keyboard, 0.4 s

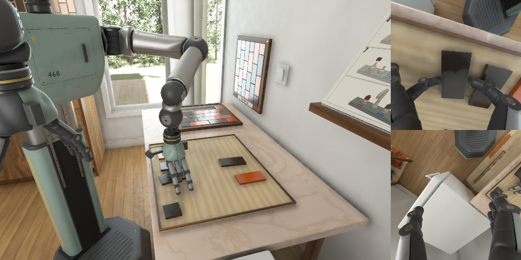R -268 231 315, 0 100 0, 51 0 86, 126, tips 0 -75 145, 23 74 147, 0 74 147, -23 74 147. L -78 503 655, 0 100 0, -42 0 91, 53, tips 0 36 132, 23 -102 129, 0 -34 135, -23 -102 129. Base. Camera 520, 0 44 90, 100 0 0

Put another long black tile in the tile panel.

L> f5 s1 e1 x1
